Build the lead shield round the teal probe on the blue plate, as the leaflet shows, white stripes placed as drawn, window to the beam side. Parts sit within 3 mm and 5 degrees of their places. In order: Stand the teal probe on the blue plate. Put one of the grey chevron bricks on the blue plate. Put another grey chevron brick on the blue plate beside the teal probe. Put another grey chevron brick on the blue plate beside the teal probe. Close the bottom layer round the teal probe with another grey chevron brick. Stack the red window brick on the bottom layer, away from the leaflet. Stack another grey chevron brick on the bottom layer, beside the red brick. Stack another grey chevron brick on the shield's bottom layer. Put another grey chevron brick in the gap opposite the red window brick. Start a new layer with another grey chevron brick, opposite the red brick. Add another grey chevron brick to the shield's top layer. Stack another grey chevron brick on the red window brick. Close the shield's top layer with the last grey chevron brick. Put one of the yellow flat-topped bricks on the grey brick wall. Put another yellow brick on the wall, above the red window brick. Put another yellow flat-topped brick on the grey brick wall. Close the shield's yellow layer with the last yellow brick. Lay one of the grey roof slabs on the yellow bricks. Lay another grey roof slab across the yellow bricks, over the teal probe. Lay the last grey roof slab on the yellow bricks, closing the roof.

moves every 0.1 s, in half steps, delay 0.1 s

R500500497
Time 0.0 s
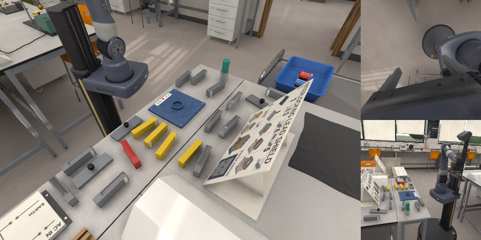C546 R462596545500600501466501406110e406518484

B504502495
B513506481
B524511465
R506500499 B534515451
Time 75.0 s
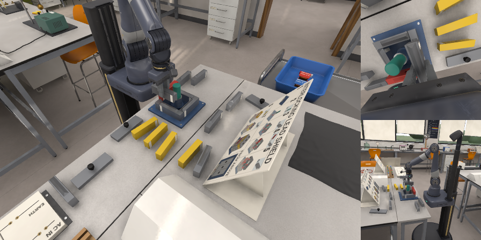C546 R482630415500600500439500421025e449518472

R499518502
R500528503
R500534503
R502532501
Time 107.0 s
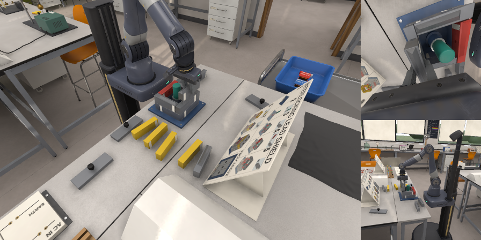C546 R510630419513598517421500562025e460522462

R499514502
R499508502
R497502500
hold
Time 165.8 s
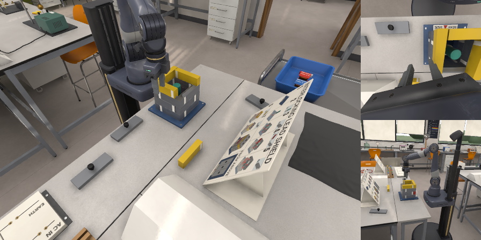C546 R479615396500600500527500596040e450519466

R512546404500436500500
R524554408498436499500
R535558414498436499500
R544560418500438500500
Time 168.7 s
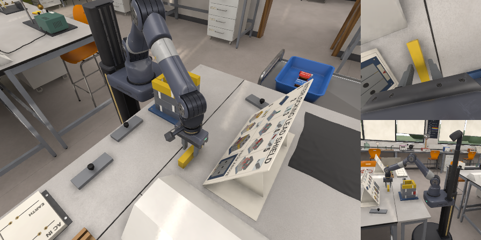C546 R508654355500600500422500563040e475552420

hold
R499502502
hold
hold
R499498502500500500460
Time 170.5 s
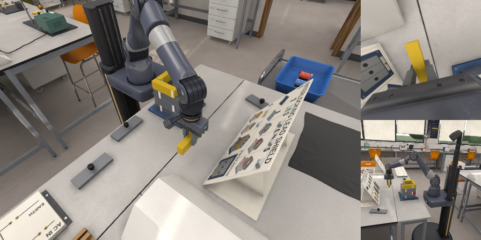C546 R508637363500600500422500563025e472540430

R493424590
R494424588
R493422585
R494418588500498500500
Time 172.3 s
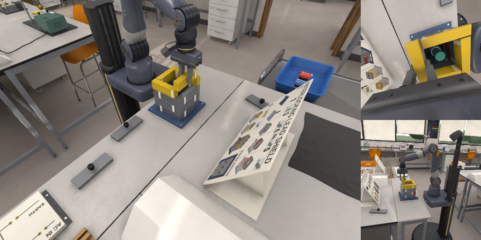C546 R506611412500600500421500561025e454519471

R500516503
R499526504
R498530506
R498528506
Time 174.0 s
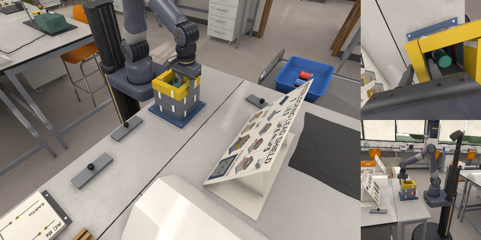C546 R506624414500600500421500561040e458520467

R498464499
R498448499
R490450487
R475464466
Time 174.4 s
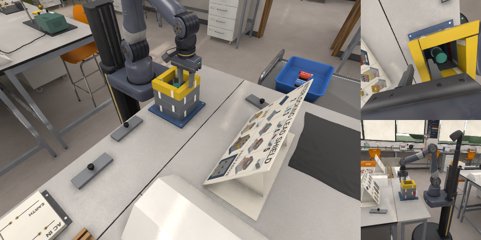C546 R505614413500600499421500561040e455519470

R458486443
R443508427
R429524421500498500500
R419536429
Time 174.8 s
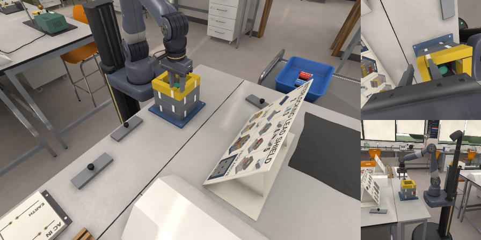C546 R495614400500600500421500561040e454520467

R413546442
R408556456
R404560468
R401558478
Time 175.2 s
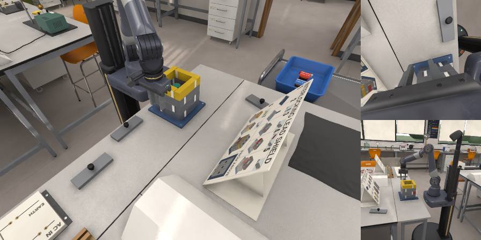C546 R472626387500600500420500561040e451522456

R400554492
R398552506
R402546517
R415536523
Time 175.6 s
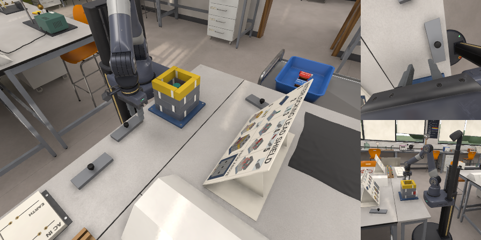C546 R453637387500600500420501561040e447523452

R432530524502498501500
R454524518
R472520511
R488510506
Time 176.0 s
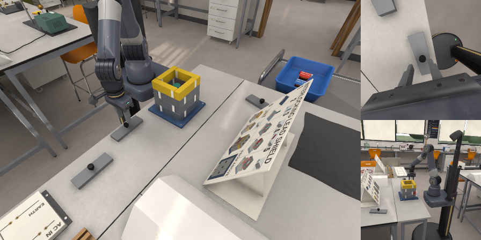C546 R439643391500600500420500560040e442524450

R498504503
hold
R500500500
hold
hold
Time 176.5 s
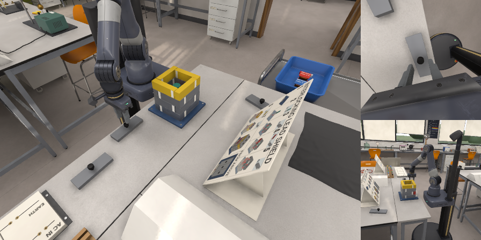C546 R439644392500600500420500560040e441524450

hold
hold
R503500500
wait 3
R500510500
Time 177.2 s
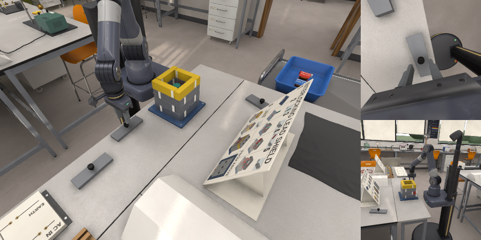C546 R439644391500600500420500560040e442524449

R502524501
R502538501
R500546500
R500538500
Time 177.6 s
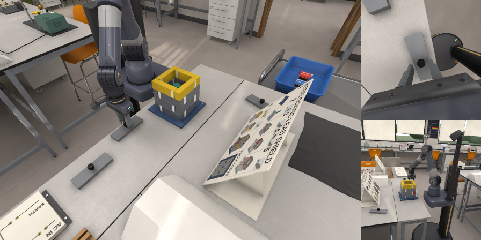C546 R439652391500600500420500560040e441527443

R500524500
hold
R500502503
hold
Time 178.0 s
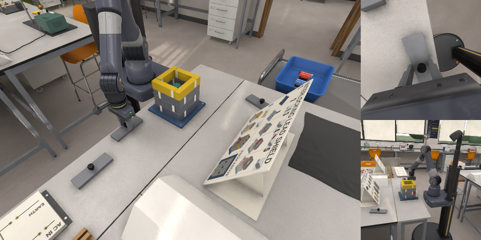C546 R439655391500600500420500560040e441528441

hold
R500498500500500500460
hold
hold
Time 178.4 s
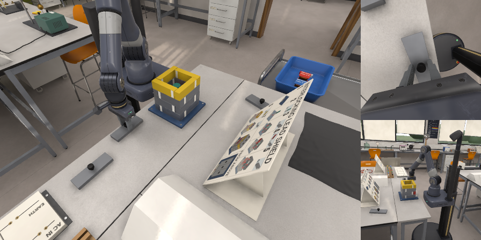C546 R439655391500600500420500560027e441528441

hold
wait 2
R500498500
R500488500
R500472500
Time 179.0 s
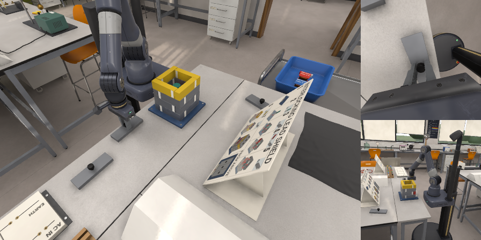C546 R439655392500600500420500560022e441528441

R500442500
R502418501498498499500
R503394502497496500500
R508382503499494502500
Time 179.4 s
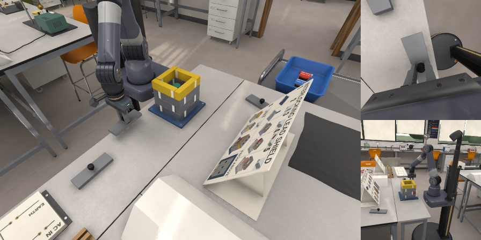C546 R440640392500600500419500559022e442523453

R514382508500492500500
R519390512498488499500
R530404520498478499500
R544418531500468500500
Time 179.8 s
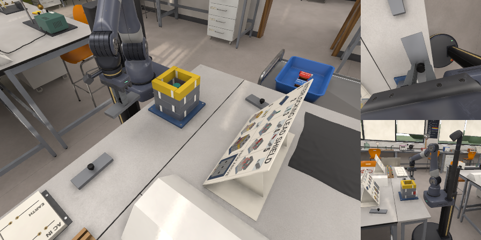C546 R444617395500600500413500549022e443519470

R560442543500458500500
R573462550500450500500
R579470555500446500500
R576468555500446500500
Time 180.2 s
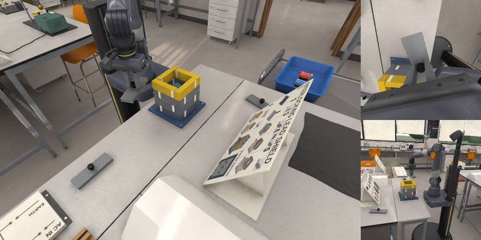C546 R460608405499600500401499515022e443518482

R576464555500444500500
R579462555501444498500
R582464554500444497500
R579468555500444497500
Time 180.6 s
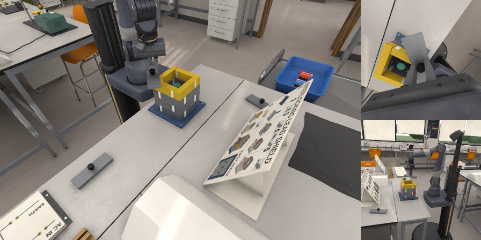C546 R477602417500600500404500473022e440518489

R579472555500442500500
R582478554500442500500
R577488553501446498500
R571500549501450498500
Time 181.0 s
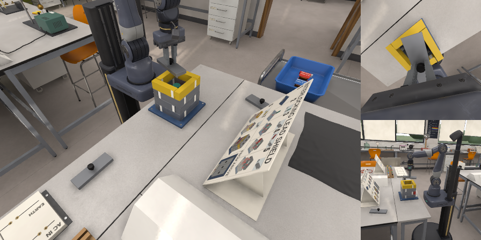C546 R495599430500600500424500434022e438518488

R550516533501464498500
R533526523500478500500
R516522512500488500500
R503512502
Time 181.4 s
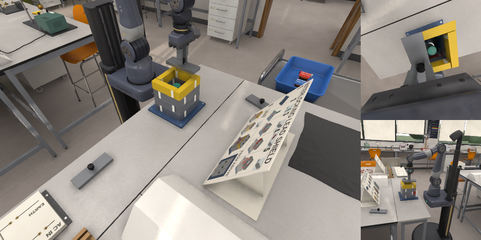C546 R503605435500600500439500421022e441518485

hold
R498494499
R500492500
hold
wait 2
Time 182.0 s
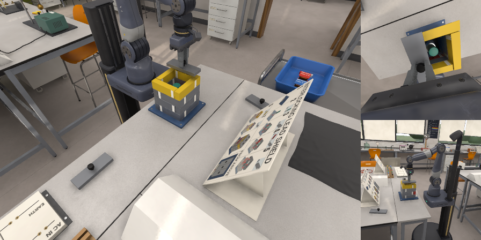C546 R503606435500600500439500421022e442518485

hold
hold
R498492499
R497492498
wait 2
R499492502
hold
R499496502
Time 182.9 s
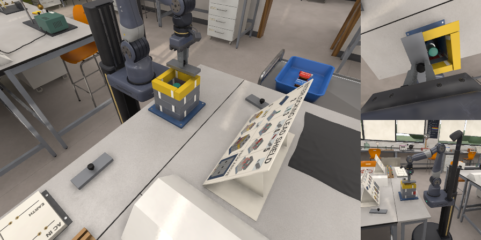C546 R503606435500600500439500421022e442518485

R499502502
R499510502
R498514503500498500500
R499512502
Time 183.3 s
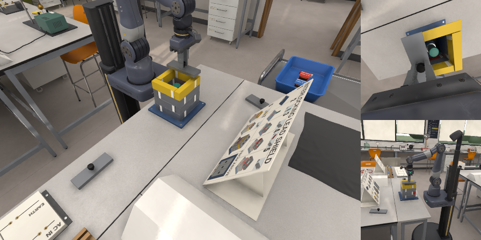C546 R503609435500600500439500421022e442518484

R497510500
R497504500
R497498500
hold
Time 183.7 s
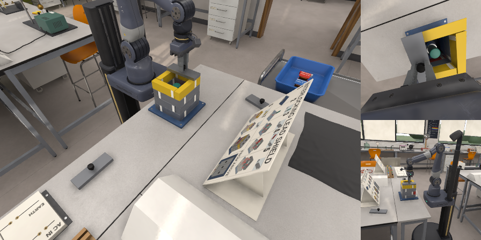C546 R503612435500600500440500420022e443517483

hold
R498492499
hold
hold
hold
R499500502500500500519
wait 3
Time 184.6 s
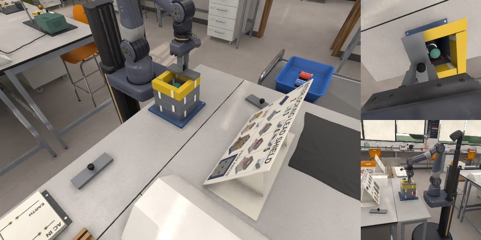C546 R503612436500600500440500420038e443517483

R498500499
hold
R498494499
R500484500
R500470500
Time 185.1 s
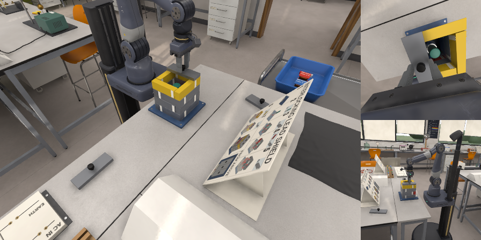C546 R503611436500600500440500420041e443518484

R503452500
R517446498500494500500
R545462497500480500500
R576486492500468500500
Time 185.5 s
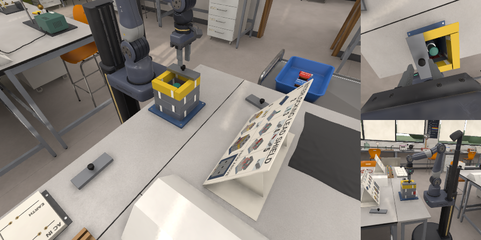C546 R505602435500600500441500419041e441518485

R602508492500460500500
R612526492502456501500
R614538491501456498500
R608548489501458498500
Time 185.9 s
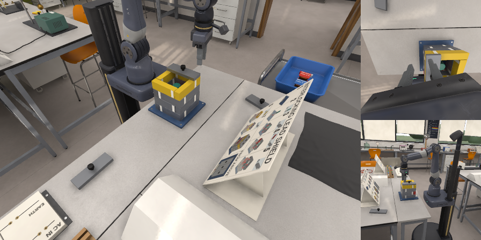C546 R529604433499600500470500404041e462520473

R607556491501456498500
R604562491500458497500
R603566493500458497500
R599566492501460498500
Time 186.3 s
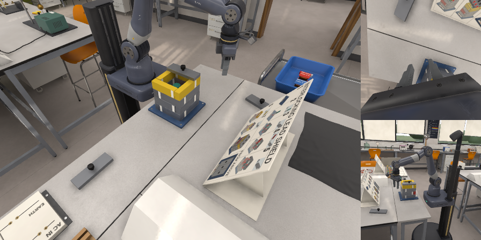C546 R552617431499600500503500400041e484529464

R602566492501460498500
R602562492500458497500
R604560491500458497500
R600554490500460497500
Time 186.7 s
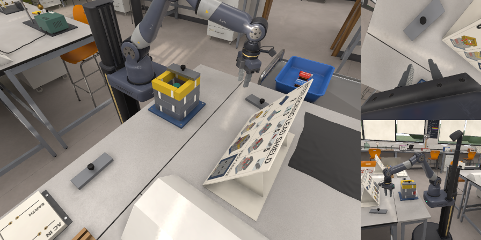C546 R572630430499600501530501405041e499541460

R592548491500462497500
R580542493498468499500
R556534495498478499500
R535524497501484498500
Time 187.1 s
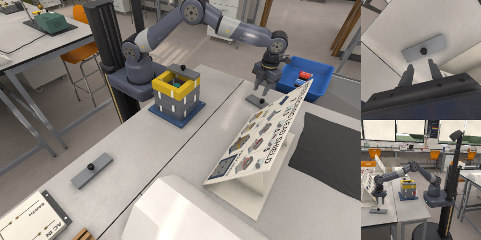C546 R595642428499600500557500418041e518565456

R515512496
R502504497
hold
hold
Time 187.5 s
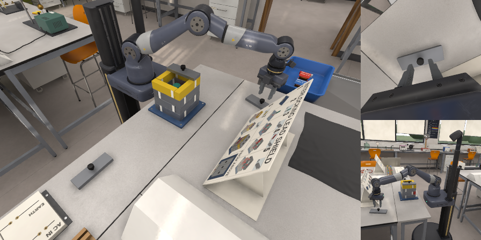C546 R598645427500600500561501421041e520569455

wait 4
R496508502
R493522502
R494536501
R496544499
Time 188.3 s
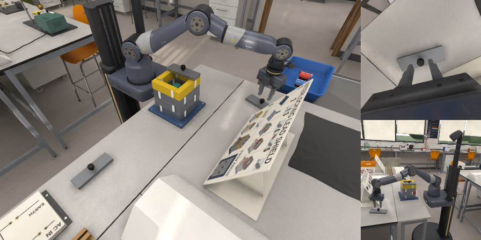C546 R598647428500600500561500421041e520569455

R496538499500498500500
R497522500
R497508500
hold
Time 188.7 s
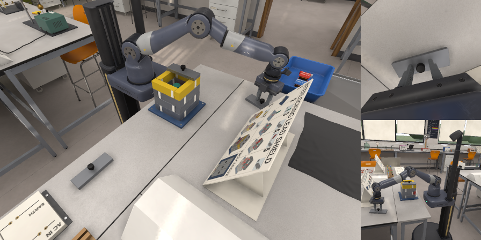C546 R597655428500600500562501421041e521571455

hold
hold
R497498500498500499460
hold
hold
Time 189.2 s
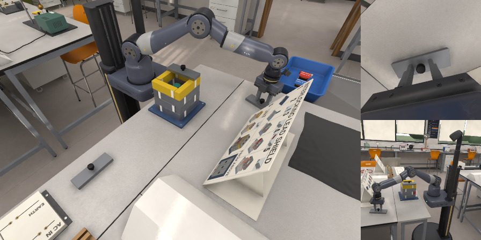C546 R597656428500600500562500421032e521571455

hold
hold
hold
R498492499
R498480499
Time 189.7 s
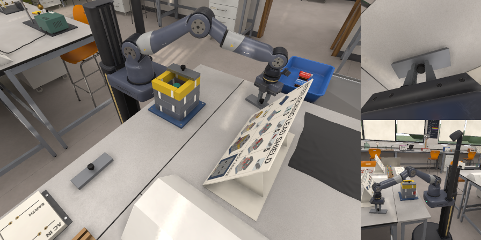C546 R597656428500600500562500421022e521571455

R496458499
R492428501
R477402510
R456398519500498500500
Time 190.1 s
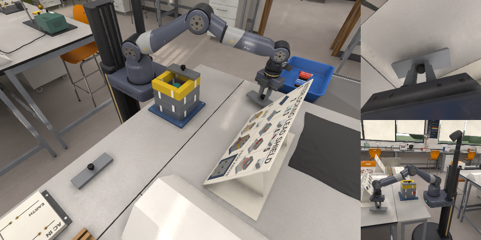C546 R595644429500600500562500421022e518564456

R434410528500496500500
R419432534500494500500
R411444535500494500500
R406448532502494501500
